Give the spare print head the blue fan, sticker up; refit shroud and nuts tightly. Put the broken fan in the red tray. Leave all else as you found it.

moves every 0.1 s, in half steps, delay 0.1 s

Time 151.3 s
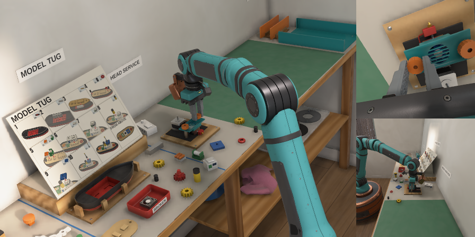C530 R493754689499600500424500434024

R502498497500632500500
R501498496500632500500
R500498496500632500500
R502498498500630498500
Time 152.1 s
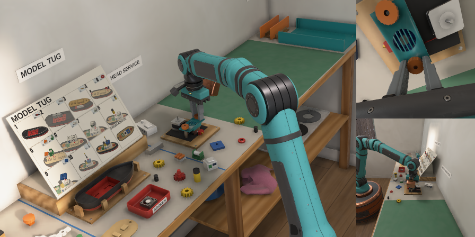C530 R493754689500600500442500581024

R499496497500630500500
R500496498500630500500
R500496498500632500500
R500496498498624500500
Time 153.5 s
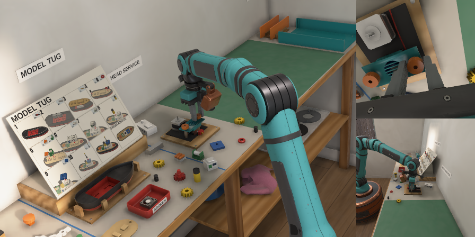C530 R493754688500600500568500573035

R500498497498396501500
R501498497500376500500
R501498497500370500500
R500498498500368500500
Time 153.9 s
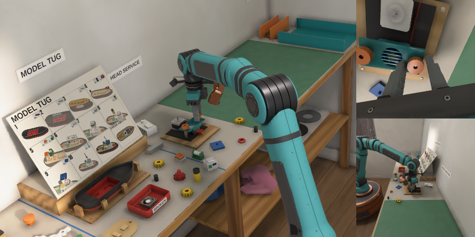C530 R493754688500600500511500599034

R500498498500368500500
R500498498502368500500
R501496498502370501500
R501496498500370500500
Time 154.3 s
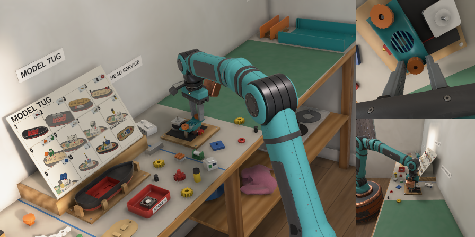C530 R493754688500600500433500574034

R500496497500370500500
R501498497500368500500
R499498498501368502500
R500498498500368502500
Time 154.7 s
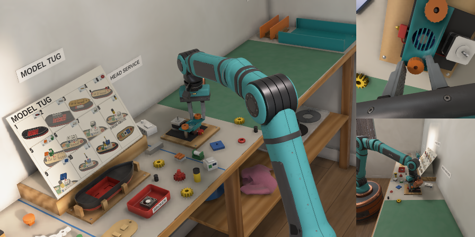C530 R493754688500600500400500501034

R500498498500370500500
R501496498500370500500
R501496498500368500500
R501496498499368502500
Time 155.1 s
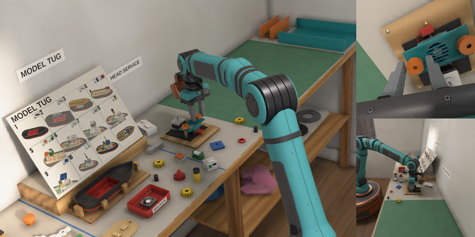C530 R493754688500600500432500427034

R502498499500368500500
R500498500500370500500
R500498498500370500500
R500496498500368500500
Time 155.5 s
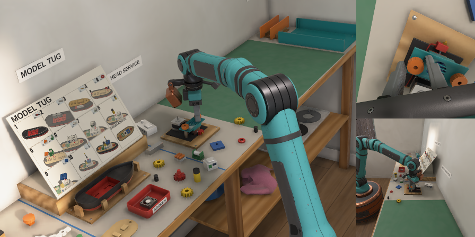C530 R493754689500600500509500400034

R500496498500368500500
R501496498500368500500
R501498498497370500500
R501498499499370501500
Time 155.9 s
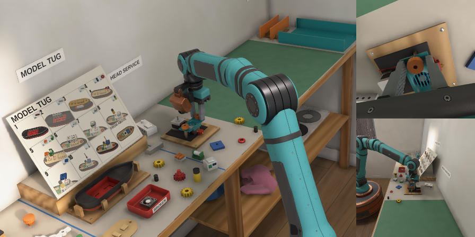C530 R493754688500600500580500440034

R499498498500376500500
R499498498500414500500
hold
R502498498500490500500
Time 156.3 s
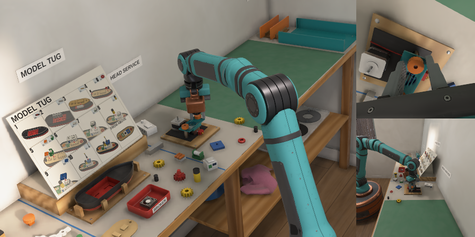C530 R493754688500600500600500503034

hold
hold
R500496498500516500485
R500498500500536500500
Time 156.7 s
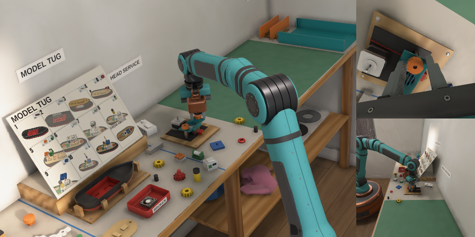C530 R493754688500600500600500504034

R500498498500572500500
R500498498500604498500
R500498498500624498500
R502498499500630500500
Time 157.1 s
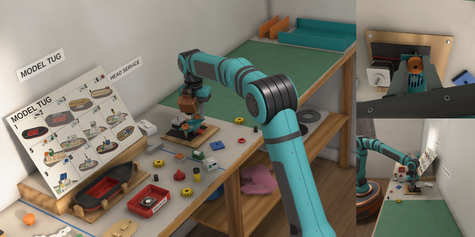C530 R493754688500600500590500457025

R502498499500632500500
R501498499500632500500
R501496498500632500500
R501496498500632500500
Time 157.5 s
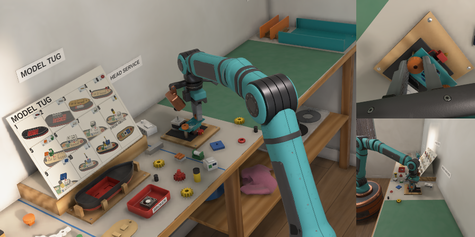C530 R493754688500600500529500404025

R502496498500632500500
R502496498500630500500
R501496498500630500500
R501496497500632500500
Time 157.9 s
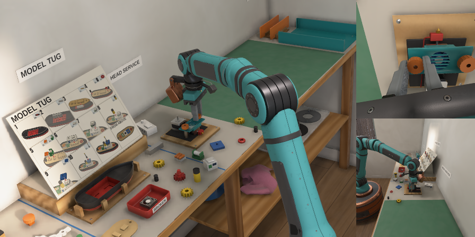C530 R493754689499600500449500414025

R500496497500632500500
R503496497500632500500
R502496497500630500500
R501496496500632500500
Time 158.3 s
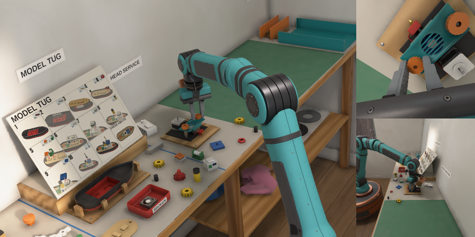C530 R493754689500600501400500491025

R500496496500632500500
R500496498500632500500
R501496497500630500500
R501496497500630500500
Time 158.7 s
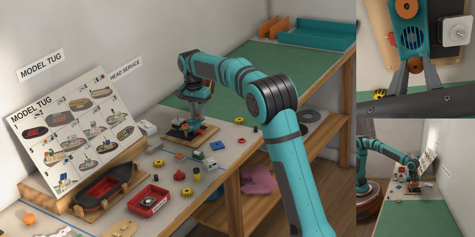C530 R493754689500600501420500560025

R500496497500632500500
R500496497500632500500
R499496497500632500500
R500496498500630500500
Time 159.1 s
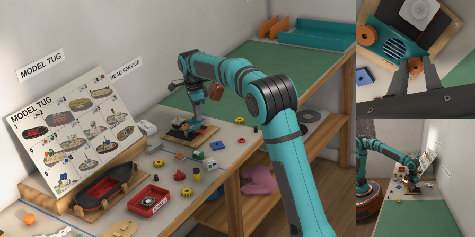C530 R493754689500600500490500600025

R500496498500632500500
R500496498500624500500
R499496498500586500500
hold
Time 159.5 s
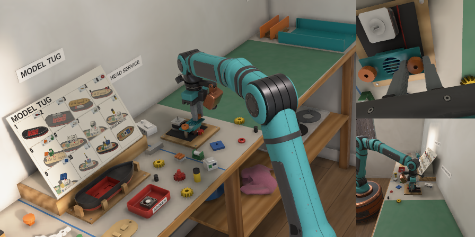C530 R493754688500600500565500576025

hold
hold
hold
R501496499500484500510
R500496500500464500509
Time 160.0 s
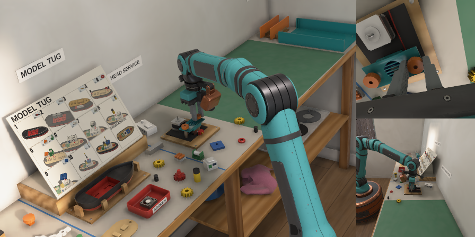C530 R493754688500600500572500570025

R499496499500428500500
R499496498500396500500
R499496498500376500500
R501496497500368500500
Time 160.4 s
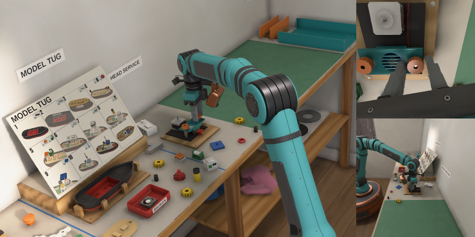C530 R493754688500600500531500595034

R502498498500368500500
R502498498500368500500
R500498498500368500500
R501496498500370500500
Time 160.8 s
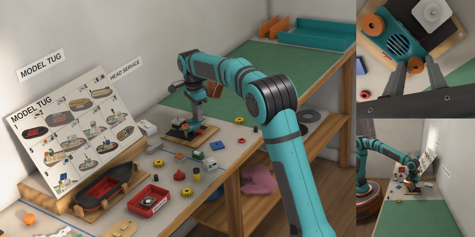C530 R493754688500600500441500581034

R500496497500370500500
R500496497500370500500
R499498498500368500500
R500498500501368502500
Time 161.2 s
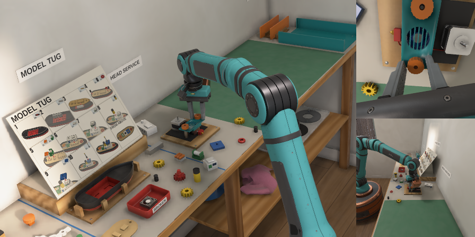C530 R493754688501600500401501511034

R500498500500368502500
R502498498500368500500
R501496498500368500500
R501496498500370500500
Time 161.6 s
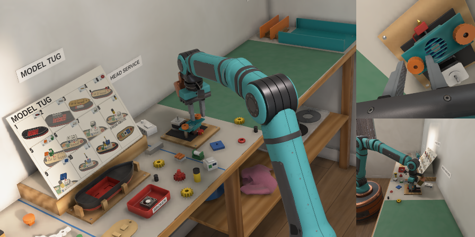C530 R493754689500600500419500442034

R501496499499370501500
R500498497500370500500
R501498497500368500500
R500498498500368500500
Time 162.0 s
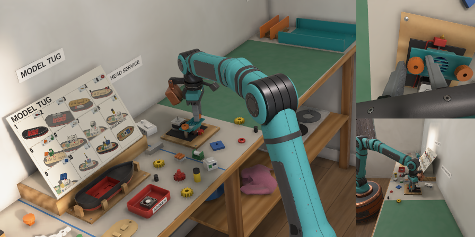C530 R493754688500600500488500401034

R500496498500368500500
R500498498500370500500
R501498498500370500500
R501498498500368500500
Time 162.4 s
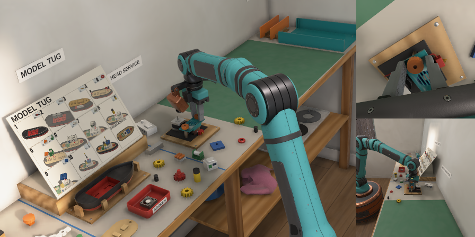C530 R493754688500600500565500424034

R500496500500368500500
R499496498500376500500
R499496498499416498500
R500498498500460498500
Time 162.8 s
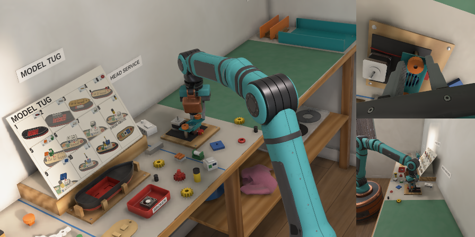C530 R493754688500600500600500495034

R500498498500490500500
hold
hold
R502496498500506500480
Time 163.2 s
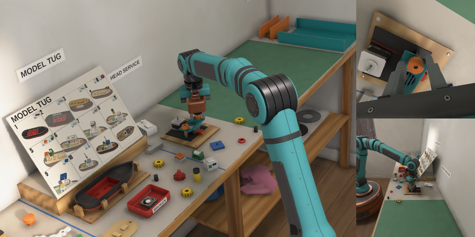C530 R493754688500600500600500505034

R502498498500518500500
R500498498500550500500
R500498498500584500500
R500498498500608500500
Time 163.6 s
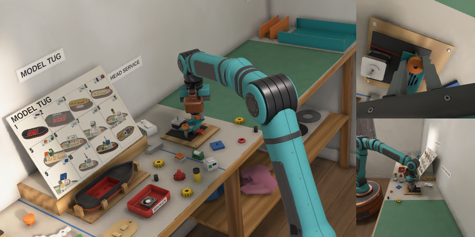C530 R493754688500600500599500485025

R500498498500614500500
R501498497500614500500
R502496499500614500500
R501496499500616500500
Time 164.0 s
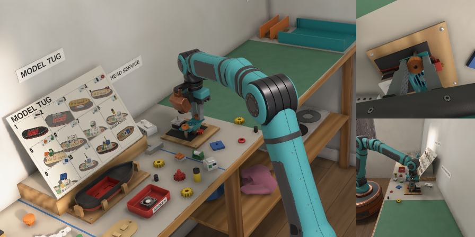C530 R493754688500600500565500424025

R501496498500616500500
R501496498500616500500
R500496498500614500500
R500496498500614500500
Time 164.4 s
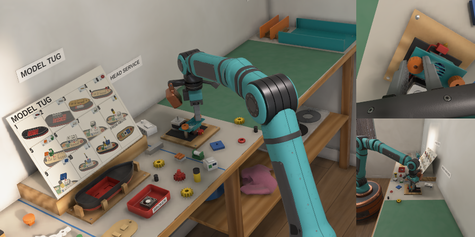C530 R493754689500600500488500401025

R502496498500610500500
R501496498500590500500
R501496497500566500500
R500496497500550500500
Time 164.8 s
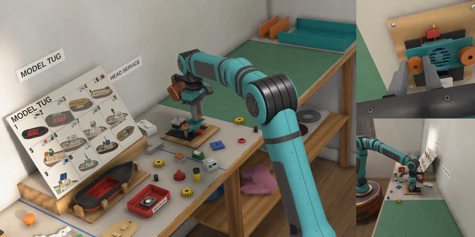C530 R493754689500600500438500421025

R500496497500544500500
R501496499500544500500
R501496498500544500500
R501496498500544500500
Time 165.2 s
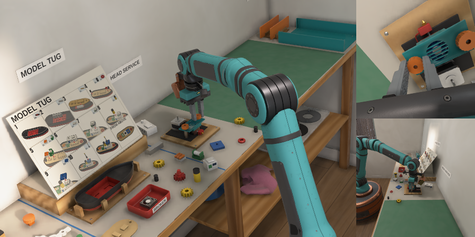C530 R493754689500600500418500443025

R501496498500544500500
R501496498500544500500
R501496498500542500500
R501496498500542500500
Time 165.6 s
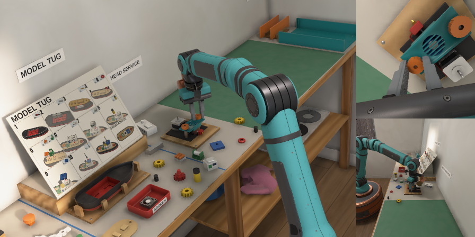C530 R493754689500600500404500471025

R501496498500542500500
R500496498500544500500
R500496498500544500500
R500496498500544500500
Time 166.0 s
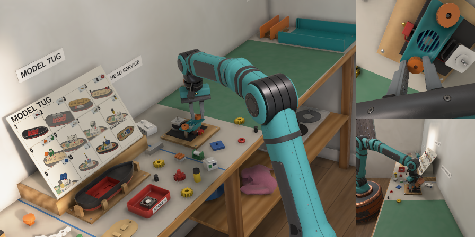C530 R493754689500600500400500495025

R500496498500544500500
R500496498500544500500
R502496498500542500500
R502496498500534500500
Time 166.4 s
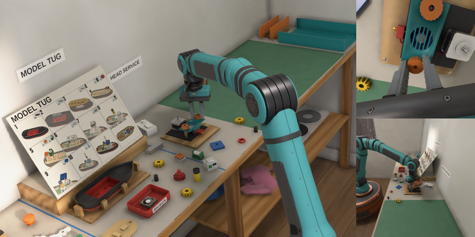C530 R493754689500600500402500522025

R501496498500526500500
R501498497500498500500
hold
hold
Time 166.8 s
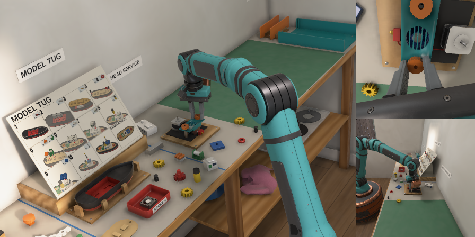C530 R493754689500600500405500531025

hold
hold
R499498498500496500517
hold
hold
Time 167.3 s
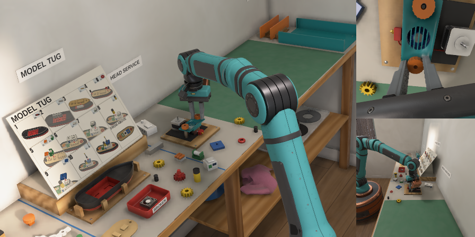C530 R493754689500600500404500529033

hold
R501496498
hold
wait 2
R499482498
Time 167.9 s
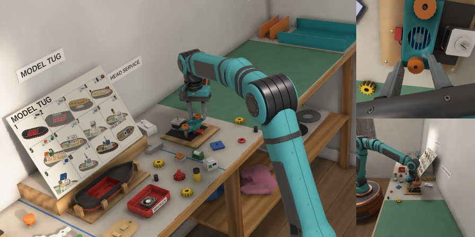C530 R493754688500600500404500528042

R500466500502500499506
R500454500507490502500
R501452498511480503514
R503452495518470503500
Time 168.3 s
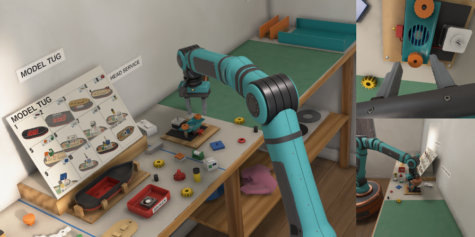C530 R493749689499600502403499525055

R504452493519466504508
R506456489521464504500
R508458485521464506508
R511462479522464507500
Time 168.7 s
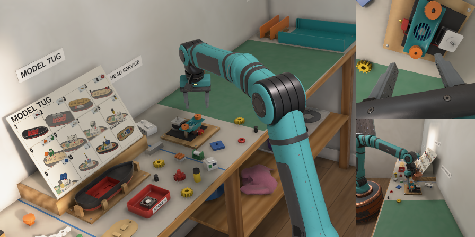C530 R493741687495599514400495503071

R514466474522464506507
R516470471522464505500
R516472468522464505508
R516476466521464506500
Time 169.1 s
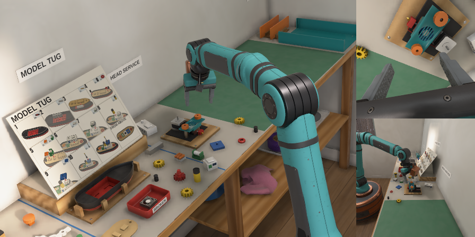C530 R496735683487596525402493479086

R517476465521464505508
R517476465522464505500
R515476467521464506508
R514476465522464505500
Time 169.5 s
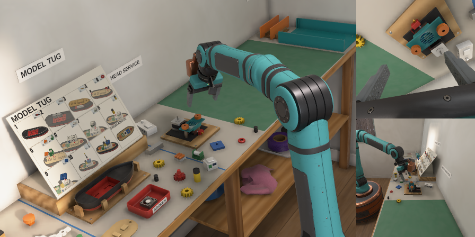C530 R499731677478591534410494456102

R514476464522464505507
R515476467522464506500
R512480472521466505500
R506486482513478503500
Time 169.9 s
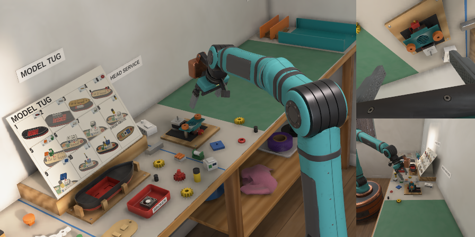C530 R502727671465584540425499434110

hold
hold
hold
hold
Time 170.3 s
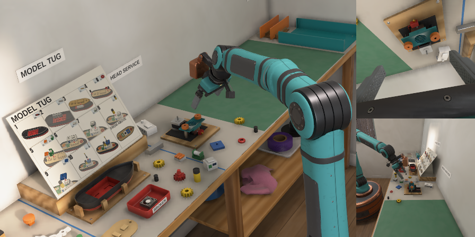C530 R502726670463583541427501431110

hold
hold
hold
hold
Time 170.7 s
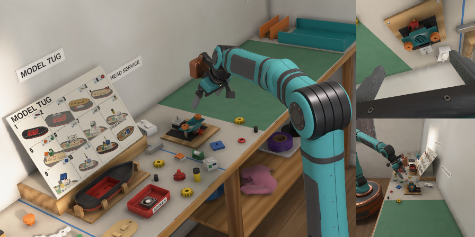C530 R502726670463583541427501431110

hold
hold
